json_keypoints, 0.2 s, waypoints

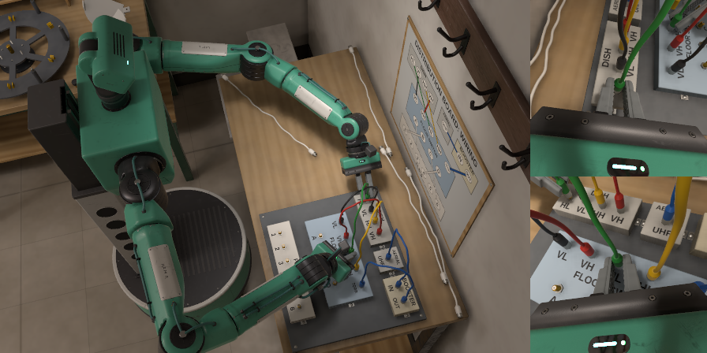R 581 -451 44, 65 37 -66, 50 -87 0, 13. L 683 -288 53, 0 -75 -66, -100 0 0, 14. Base. Camera 339 -1004 1542, 4 50 -87, 97 -22 -9
{"right": {"points": [502.7, -495.7, 123.2, 572.4, -436.4, 43.9, 589.0, -465.3, 43.8]}, "left": {"points": [683.8, -197.3, 132.2, 666.4, -287.5, 53.2, 700.4, -287.6, 53.1]}, "base": [0.0, 0.0, 0.000]}

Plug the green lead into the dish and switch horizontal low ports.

{"right": {"points": [502.9, -495.6, 117.8, 575.7, -442.2, 38.1, 585.7, -459.6, 38.1]}, "left": {"points": [683.6, -197.4, 131.8, 673.1, -287.5, 52.6, 693.1, -287.5, 52.5]}}
